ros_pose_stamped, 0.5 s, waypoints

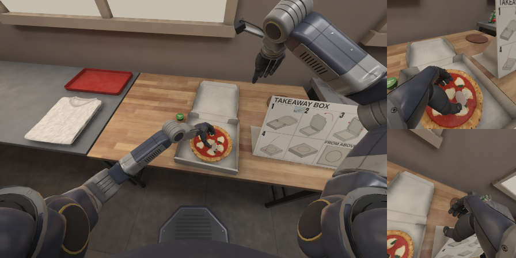R 574 -240 343, 0 0 -100, 86 -51 0, 36, tips 15 22 124, 21 72 126, 4 72 125, -13 73 121, -28 75 109. L 461 -87 73, -19 -54 -82, -95 32 1, 63, tips 15 -8 124, 21 -86 126, 4 -86 125, -12 -86 122, -27 -88 109. Base. Head 0 54. Camera 108 -1 647, 59 0 -81, 0 -100 0
right_pose: {position: {x: 0.5742, y: -0.2404, z: 0.3435}, orientation: {x: -0.870, y: -0.494, z: -0.003, w: 0.001}}
right_gripper: {position: 0.0356}
right_thumb: {thumb_x: 0.0154, thumb_y: 0.0217, thumb_z: 0.1240}
right_index: {index_x: 0.0209, index_y: 0.0722, index_z: 0.1255}
right_middle: {middle_x: 0.0038, middle_y: 0.0725, middle_z: 0.1252}
right_ring: {ring_x: -0.0129, ring_y: 0.0733, ring_z: 0.1213}
right_little: {little_x: -0.0276, little_y: 0.0749, little_z: 0.1092}
left_pose: {position: {x: 0.4608, y: -0.0870, z: 0.0733}, orientation: {x: 0.558, y: -0.774, z: 0.172, w: 0.245}}
left_gripper: {position: 0.0629}
left_thumb: {thumb_x: 0.0151, thumb_y: -0.0081, thumb_z: 0.1245}
left_index: {index_x: 0.0206, index_y: -0.0861, index_z: 0.1257}
left_middle: {middle_x: 0.0042, middle_y: -0.0858, middle_z: 0.1253}
left_ring: {ring_x: -0.0122, ring_y: -0.0859, ring_z: 0.1218}
left_little: {little_x: -0.0275, little_y: -0.0881, little_z: 0.1092}
base: {forward: 0.0000, left: 0.0000, turn_left: 0.000}
head: {pan: 0.001, tilt: 0.941}

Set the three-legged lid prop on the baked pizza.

right_pose: {position: {x: 0.5733, y: -0.2407, z: 0.3438}, orientation: {x: -0.870, y: -0.494, z: -0.003, w: 0.000}}
right_gripper: {position: 0.0358}
right_thumb: {thumb_x: 0.0155, thumb_y: 0.0214, thumb_z: 0.1240}
right_index: {index_x: 0.0209, index_y: 0.0721, index_z: 0.1252}
right_middle: {middle_x: 0.0039, middle_y: 0.0726, middle_z: 0.1252}
right_ring: {ring_x: -0.0129, ring_y: 0.0732, ring_z: 0.1213}
right_little: {little_x: -0.0276, little_y: 0.0747, little_z: 0.1092}
left_pose: {position: {x: 0.4417, y: -0.1003, z: 0.0463}, orientation: {x: 0.666, y: -0.683, z: 0.209, w: 0.215}}
left_thumb: {thumb_x: 0.0152, thumb_y: -0.0076, thumb_z: 0.1245}
left_middle: {middle_x: 0.0042, middle_y: -0.0860, middle_z: 0.1256}
left_ring: {ring_x: -0.0122, ring_y: -0.0857, ring_z: 0.1218}
